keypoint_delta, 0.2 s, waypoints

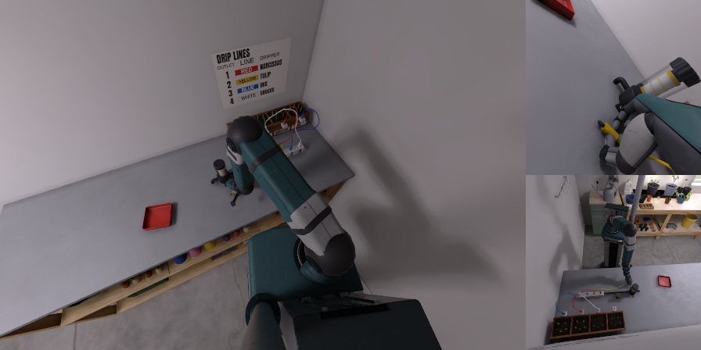R -154 885 436, 7 100 6, -72 1 69, 3, tips 18 32 106, 19 55 108, 7 44 67. Base. Camera 1742, 0 85 52, 100 0 0

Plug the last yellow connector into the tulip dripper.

R511500508470500482481500481t500501498i501495497m500500496 B500500500
